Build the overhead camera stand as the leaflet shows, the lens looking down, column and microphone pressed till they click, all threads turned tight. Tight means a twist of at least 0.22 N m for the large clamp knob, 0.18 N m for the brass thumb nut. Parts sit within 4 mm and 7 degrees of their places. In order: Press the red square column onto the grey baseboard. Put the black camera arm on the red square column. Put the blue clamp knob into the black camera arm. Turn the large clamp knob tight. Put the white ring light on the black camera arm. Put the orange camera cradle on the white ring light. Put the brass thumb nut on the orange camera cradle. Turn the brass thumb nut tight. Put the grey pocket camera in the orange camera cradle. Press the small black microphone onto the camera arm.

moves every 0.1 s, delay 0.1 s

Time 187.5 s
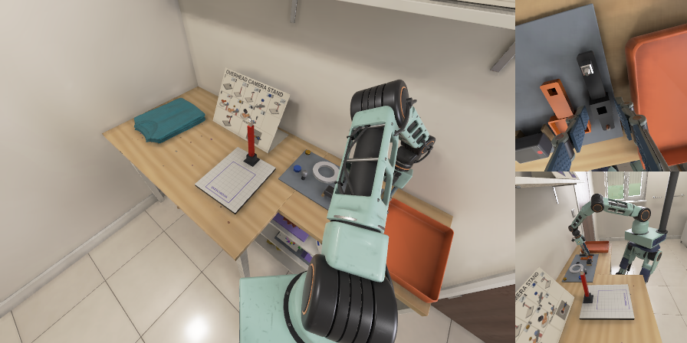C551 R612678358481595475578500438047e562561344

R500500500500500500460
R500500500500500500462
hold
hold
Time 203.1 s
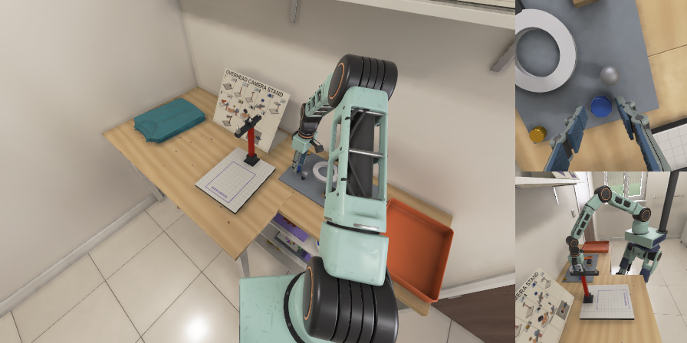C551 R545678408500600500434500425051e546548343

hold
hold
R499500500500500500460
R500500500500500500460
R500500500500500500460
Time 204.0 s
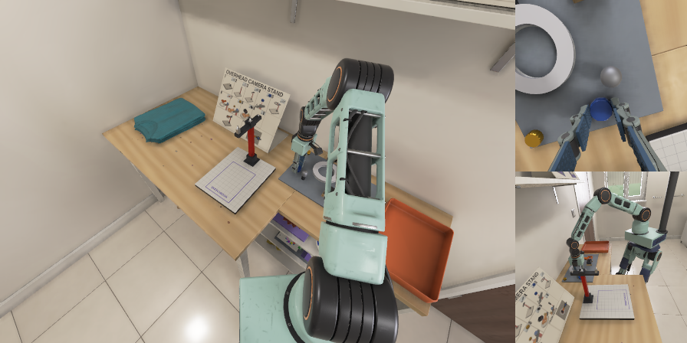C551 R545681408500600500434500425035e546550344

hold
R500488500500499500500
R498475498500496500500
R493466492500488500500
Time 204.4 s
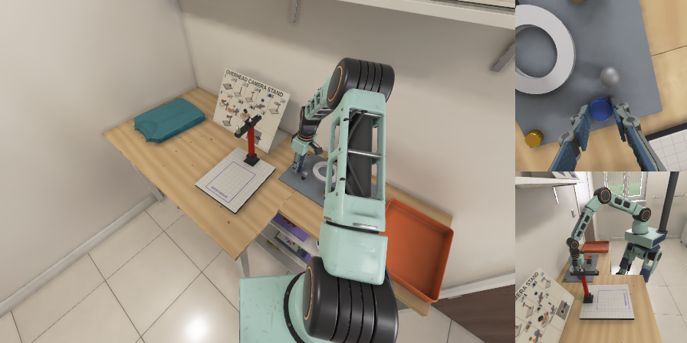C551 R545679408500600500434500425035e546549343

R487466485499478500500
R480463480499471500500
R475460476500467500500
R472459476500466500500
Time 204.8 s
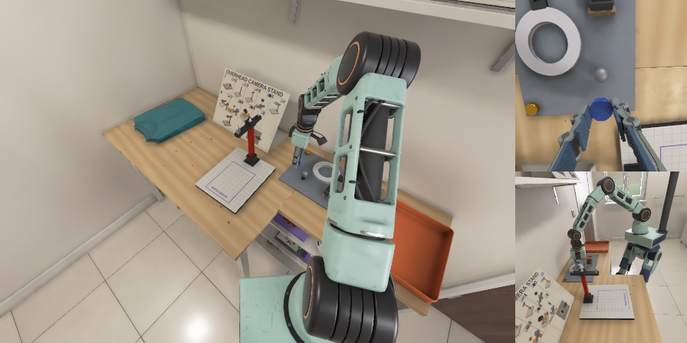C551 R540664402500600501459501409035e546536335

R469460477499465501500
R466460481498465501500
R465461485499465500500
R463461491499465500500
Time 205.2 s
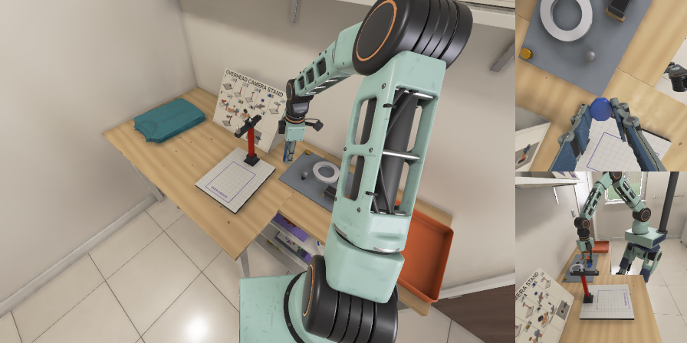C551 R526646392499600501511501401035e544523323

R461461498499465501500
R461463509499466501500
R462465518499465501500
R466469528499465500500
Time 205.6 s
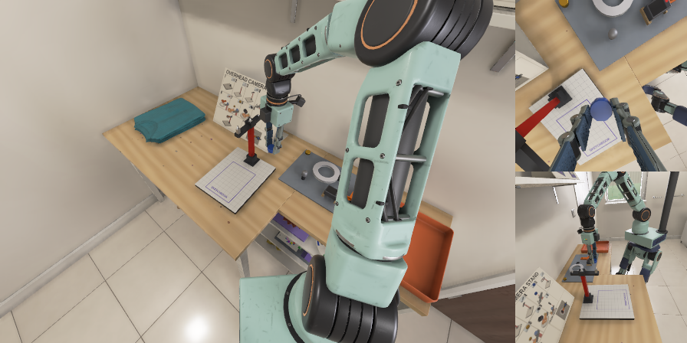C551 R510628391499600500560500420035e541519319

R469472536500465500500
R474477542500466501500
R478480544500468501500
R485487540501473501500
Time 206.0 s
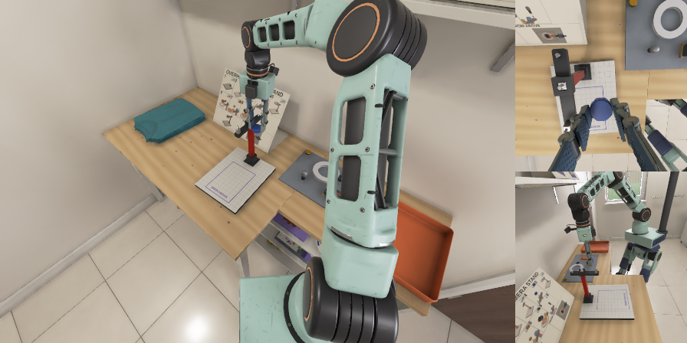C551 R496615406500600498592499462035e537528330

R489493533501478500500
R494501521501486500500
R497508512501493500500
R500507505501497500500
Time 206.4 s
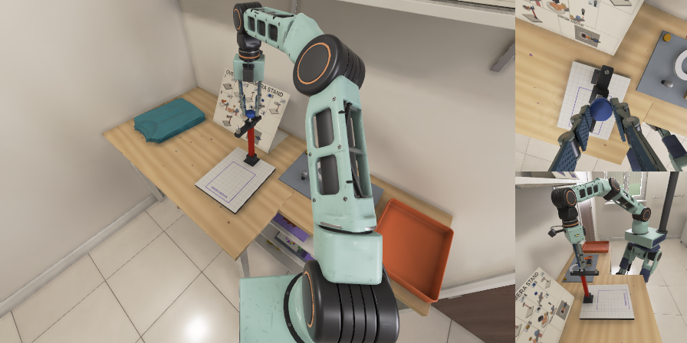C551 R491612419500600498600500494035e529542341

R500503502
hold
hold
R500506499501501500500
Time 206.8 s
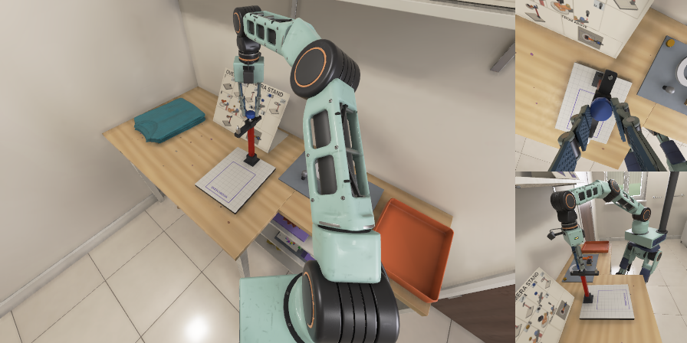C551 R491614420500600498600500497035e529543342

R499510499
R499511500
R500509500
R500506500
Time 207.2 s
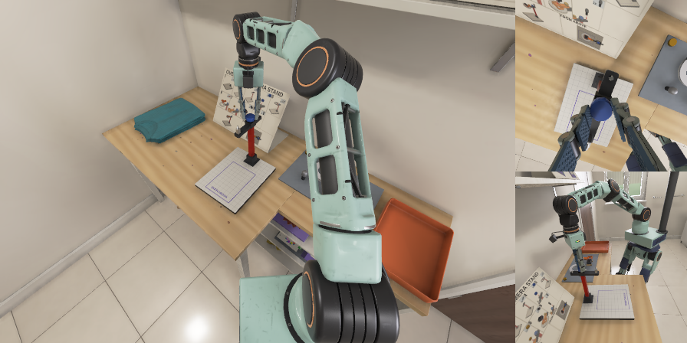C551 R491617420500600499600500496035e529543341

hold
hold
R500503500
R500502500500504500500
R500502500500523500500
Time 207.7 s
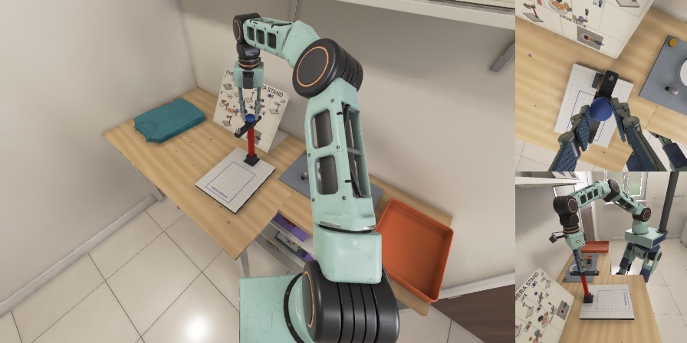C551 R491617420500600500600500496035e529543342

R500502500500542500500
R500502500500552500500
R500502500500554499500
R500503500499553499500
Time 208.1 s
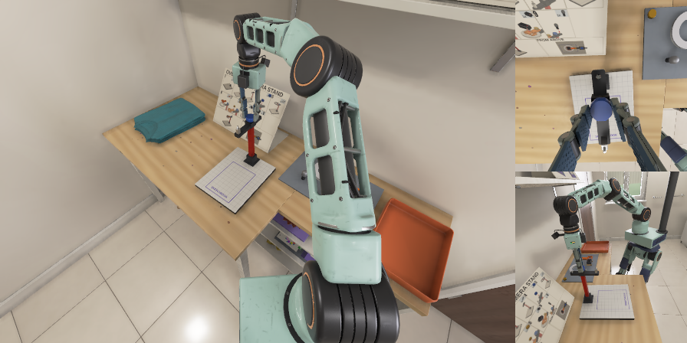C551 R491617420500600500584500446035e528541340

R500503500499554500500
R500503500500554500500
R500503500500553499500
R500503500499554499500
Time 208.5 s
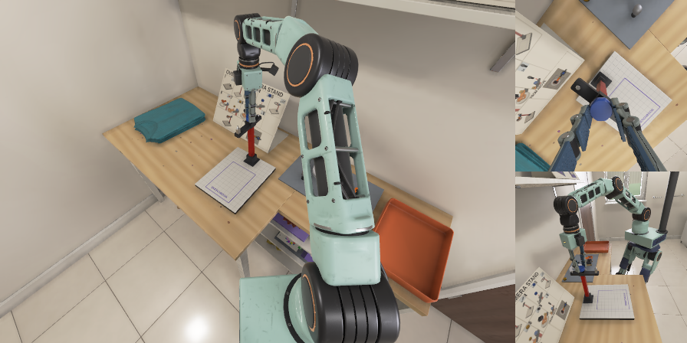C551 R491617420500600500520500402035e525540339

R500503500499554500500
R500503500500554500500
R500503500499553499500
R500503501499554500500
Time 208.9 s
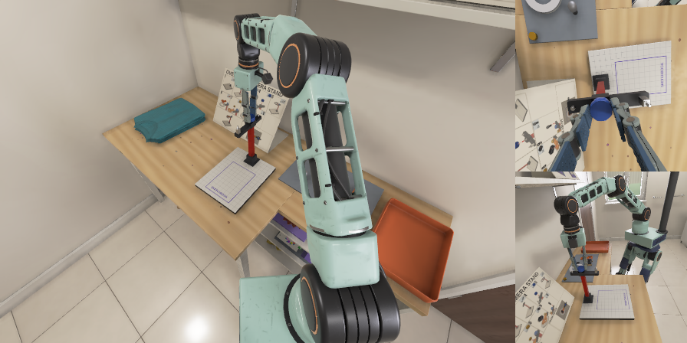C551 R491617420500600500444501417035e521538338

R500503500500554500500e495500501
R500503500500554500500
R500503501500554500500
R500503501500554500500
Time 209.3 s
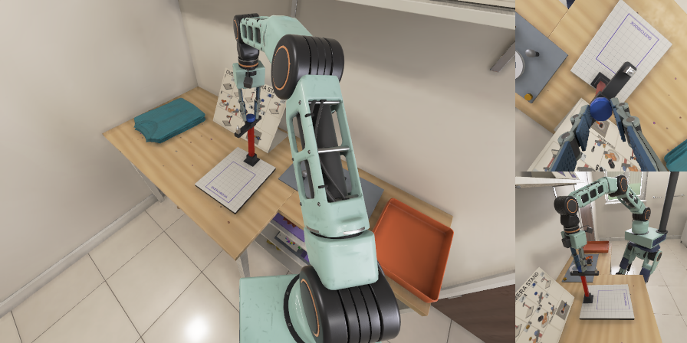C551 R491617420501600500401501483035e518538337

R500503501500554500500
R500503501500554500500
R500503501500554500500
R500503501500553500500
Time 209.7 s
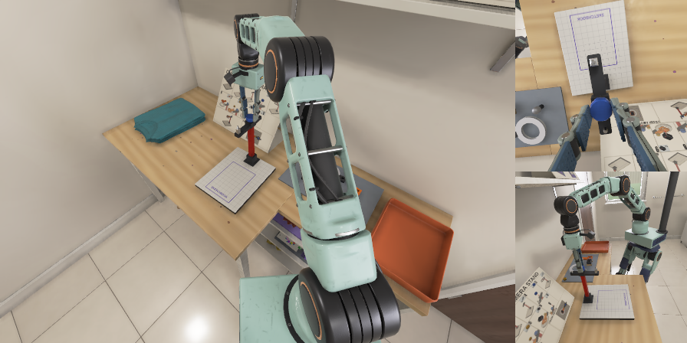C551 R491617420501600500420501559035e514538336

R500503501499554500500
R500503500499554500500
R500503500500554499500
R500503500499554499500
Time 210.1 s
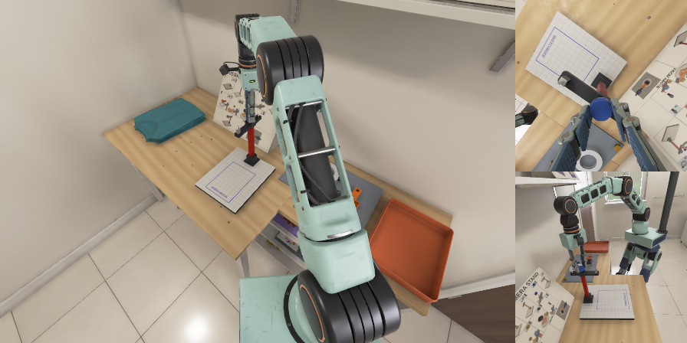C551 R491617420500600500487500599035e511538336

R500502500499553499500
R500502500500553500500
R500502500500550500500
R500502500499532500500
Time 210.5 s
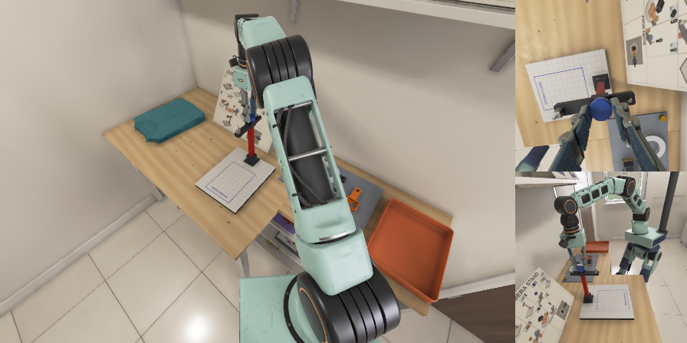C551 R491618420500600500562500579035e507539335

R500502501499511500500
R500502500500502500500
hold
hold
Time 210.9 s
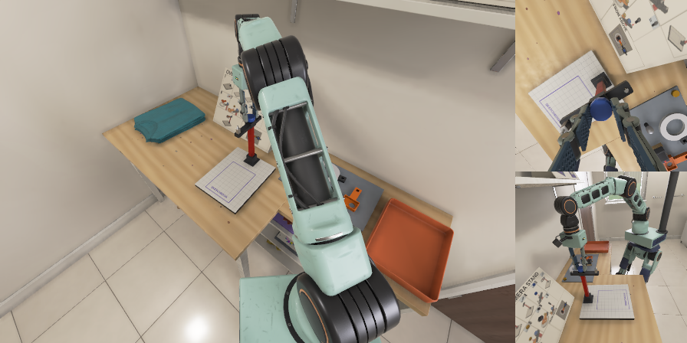C551 R491618420500600500581500558035e506539335

R500502501500500500516
hold
hold
hold
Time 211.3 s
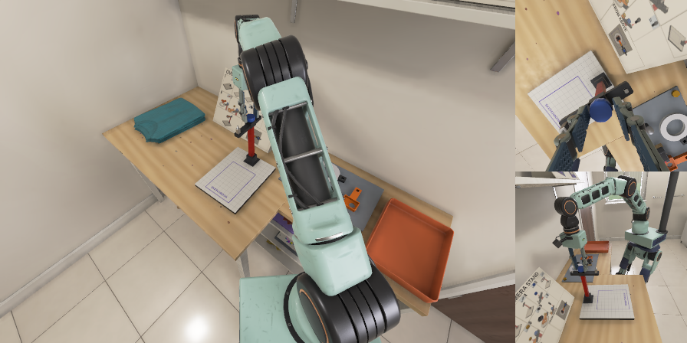C551 R491618420500600500581500558048e506539334

R500499500500497500500
R500499500500478500500
R500499500500458500500
R500499500500448500500
